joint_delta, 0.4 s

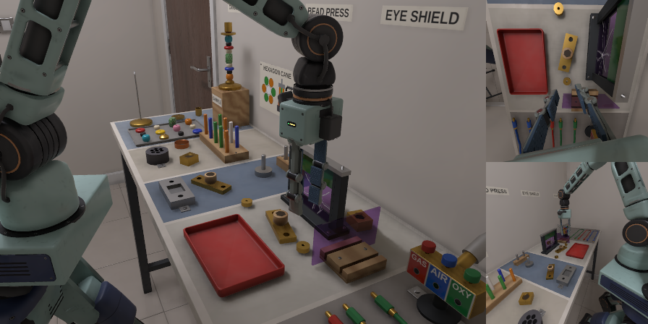R joints 10 24 11 98 -5 58 54, 521 -5 121, 0 0 -100, 77 64 0, 42. Torso joints 345. Base. Camera 399 -592 461, 1 91 -41, 100 -2 -1

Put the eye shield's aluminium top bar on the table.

R432490495377512637643500 B500500500
